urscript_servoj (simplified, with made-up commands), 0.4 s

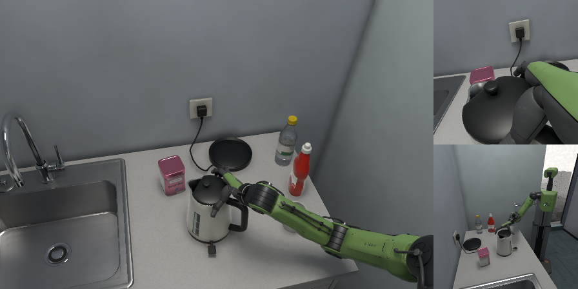R joints 24 31 104 -82 91, 623 -391 182, 67 15 -73, 23 -97 2, 96, tips 16 -37 106, 21 129 107, 4 131 108, -13 131 105. Torso joints 879. Camera 460 295 1122, 15 -69 -71, -97 -25 3
servoj([0.4146, 0.5334, 1.8237, -1.4258, 1.5877])
rq_move(0)
set_thumb([0.016, -0.037, 0.106])
set_index([0.021, 0.129, 0.107])
set_middle([0.004, 0.131, 0.108])
set_ring([-0.013, 0.131, 0.105])
set_torso([0.879])

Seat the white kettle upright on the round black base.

servoj([0.4141, 0.5329, 1.8173, -1.4196, 1.5852])
set_thumb([0.014, -0.036, 0.105])
set_ring([-0.012, 0.131, 0.105])
